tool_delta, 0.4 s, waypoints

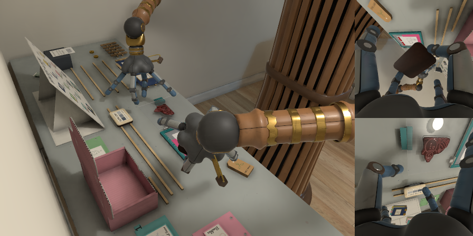R -137 677 996, 7 95 -30, -20 -28 -94, 81, tips 0 -50 179, 146 0 158, 0 50 179, -146 0 157. L 75 544 591, -5 71 70, -42 62 -66, 99, tips 0 60 179, 116 0 177, 0 -60 178, -116 0 177. Base. Camera 744, 2 62 78, 100 -3 0

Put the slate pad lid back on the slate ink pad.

R467547510514485550501t500500500i500500500m500500500r501500500 L465446541533468468485t500479494m499531491r500500500 B500500500
